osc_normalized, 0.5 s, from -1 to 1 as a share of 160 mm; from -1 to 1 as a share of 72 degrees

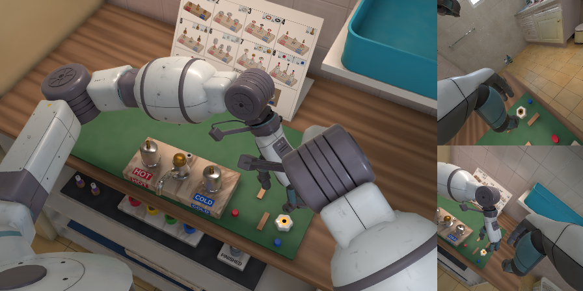R 620 -52 366, 1 0 -100, 88 47 0, 42, tips 21 27 153, 30 89 155, 5 90 155. L 679 50 142, 1 -1 -100, -9 100 -1, 49, tips 21 -23 153, 34 -92 155, 9 -93 154. Base. Camera 236 -276 1043, 38 46 -80, 76 -65 -1

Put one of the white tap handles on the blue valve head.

[0.000, 0.000, 0.000, 0.000, 0.000, 0.000, 0.29, 0.000, 0.000, 0.000, 0.000, 0.000, 0.000, 0.000, 0.000, 0.000, 0.047, -0.120, -0.304, -0.001, 0.009, -0.248, 0.17, 0.000, 0.000, 0.000, 0.000, 0.000, 0.000, 0.000, 0.000, 0.000, 0.000, 0.000, 0.000]
